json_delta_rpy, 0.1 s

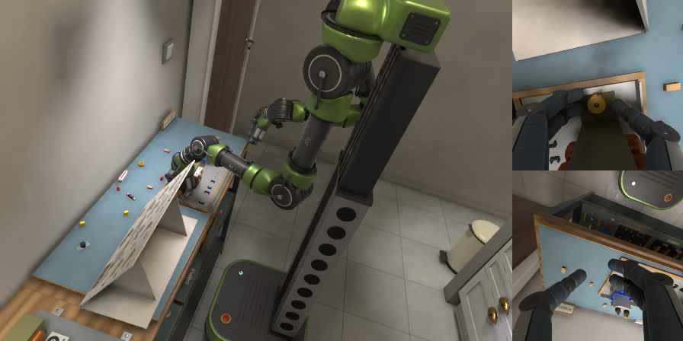R 289 -262 143, 34 0 -94, -38 91 -14, 29, tips 0 -24 145, 12 22 146, -12 22 147. L 460 91 53, 0 15 -99, 96 -26 -4, 38, tips 0 28 145, 12 -27 146, -12 -27 146. Base. Camera 139 1050 1021, 5 -78 -62, -95 -23 21

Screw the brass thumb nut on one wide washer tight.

{"left": {"position": {"x": 0.6, "y": -0.3, "z": -0.2}, "rotation": {"roll": -0.3, "pitch": -1.0, "yaw": 6.0}, "grip": 0.27, "thumb": {"thumb_x": 0.0, "thumb_y": -5.8, "thumb_z": -0.6}, "index": {"index_x": 0.0, "index_y": 5.0, "index_z": -0.4}, "middle": {"middle_x": 0.0, "middle_y": 4.5, "middle_z": -0.4}}}
